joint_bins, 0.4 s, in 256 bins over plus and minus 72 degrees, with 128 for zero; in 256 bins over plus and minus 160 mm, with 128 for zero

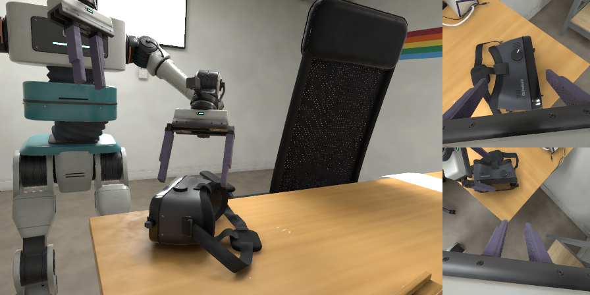R joints 114 12 -94 98 -91 82 -129, 485 25 300, 41 6 -91, 54 -82 18, 38. L joints 40 40 -35 94 56 -71 -8, 604 218 104, 49 -32 -81, -60 -80 -4, 128. Torso joints 324. Camera 1173 -23 294, -86 47 -19, 46 88 6

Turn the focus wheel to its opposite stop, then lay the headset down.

128 128 128 128 128 128 128 76 128 140 136 144 138 118 134 255 128
